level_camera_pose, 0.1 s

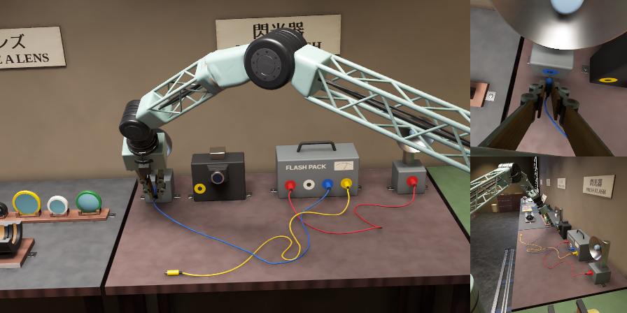R -292 892 1708, 0 89 46, 100 0 0, 14. Camera 962, -2 42 91, 100 4 0
R427723677500589546600500500014

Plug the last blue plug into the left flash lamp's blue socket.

R427723679500589546600500500009
